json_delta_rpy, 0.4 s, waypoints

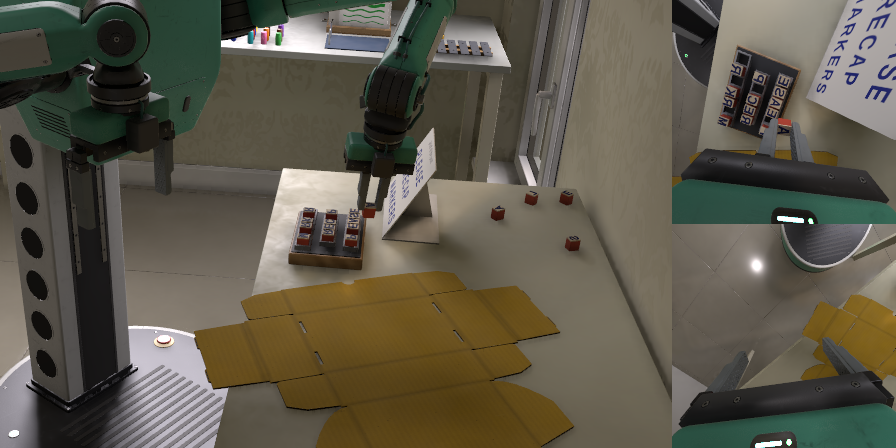R 459 -352 274, 0 0 -100, 0 100 0, 110. L 489 150 96, -15 5 -99, 74 67 -8, 19. Base. Camera 1194 -988 754, -50 73 -47, 81 58 6

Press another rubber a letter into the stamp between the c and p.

{"right": {"position": {"x": 0.2, "y": 0.0, "z": 0.0}}, "left": {"position": {"x": -69.9, "y": -9.5, "z": -16.3}, "rotation": {"roll": -1.2, "pitch": 2.3, "yaw": -10.0}, "grip": 0.00}}
